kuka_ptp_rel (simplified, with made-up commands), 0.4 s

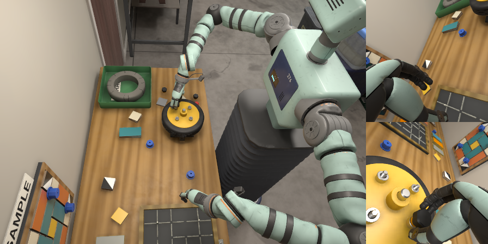R joints 58 57 -77 108 77 -45 22, 426 -116 1005, -1 -2 -100, 52 85 -2, 33, tips 13 17 105, 20 62 105, 6 62 106. L joints 9 89 -18 113 106 -53 3, 399 376 1103, 0 0 -100, -83 56 1, 47, tips 13 -9 105, 20 -69 106, 6 -69 105. Torso joints 408. Base. Camera 522 587 1898, -11 -55 -83, -99 6 9

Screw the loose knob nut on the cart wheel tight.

R: PTP_REL {A1 2.21, A2 -8.34, A3 3.89, A4 -19.37, A5 47.68, A6 -24.39, A7 -65.17}
L: PTP_REL {A1 -0.14, A2 0.07, A3 0.09, A4 0.01, A5 0.07, A6 0.10, A7 -0.11}
L: GRIP(46.9)
